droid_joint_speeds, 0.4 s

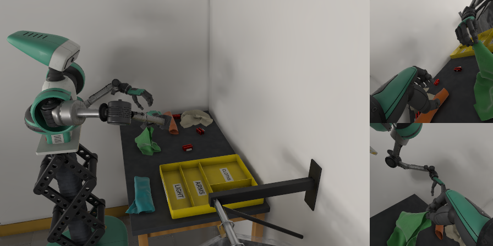R joints 102 29 -128 85 13 52 65, 424 37 186, -16 54 -83, -21 80 56, 0, tips 15 41 125, 22 54 126, 4 52 126, -13 47 122, -27 49 109. L joints -13 24 26 126 70 -62 -35, 429 287 184, 43 -26 -87, -75 43 -50, 44, tips 15 -17 124, 21 -76 125, 4 -77 125, -13 -78 122, -27 -79 109. Torso joints 346. Base. Camera 319 -1632 1069, 16 87 -47, 98 -19 -3

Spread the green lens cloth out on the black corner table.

[-0.09, 0.18, 0.02, 0.07, -0.46, -0.08, 0.14, 1.00, 0.000, 0.000, 0.000, 0.000, 0.000, 0.000, 0.000, 0.000, 0.000, 0.000, 0.000, 0.000, 0.000, 0.000, 0.000, 0.01, 0.01, 0.01, 0.01, 0.00, -0.01, 0.02, 0.54, 0.000, 0.000, 0.000, 0.000, 0.000, 0.000, 0.000, 0.000, 0.000, 0.000, 0.000, 0.000, 0.000, 0.000, 0.000, -0.006, 0.000, 0.000, 0.000]
